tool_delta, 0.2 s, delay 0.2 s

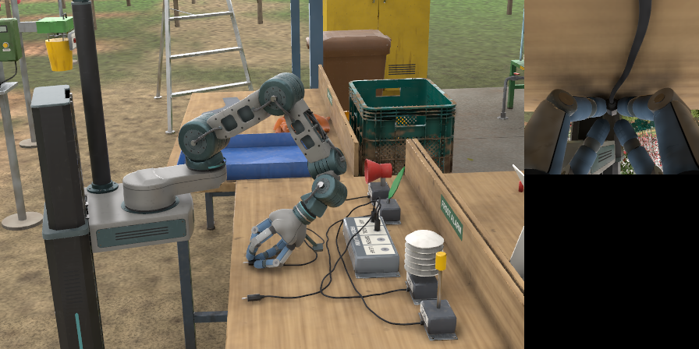R -47 822 1696, -74 67 0, -48 -53 -70, 18, tips 0 -20 157, 21 0 156, 0 17 156, -16 0 156. Base. Camera 847, -1 33 94, 100 4 0

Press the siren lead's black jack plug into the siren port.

R494506490501500499482t500520489i471500483m500475485r525500484 B500500500
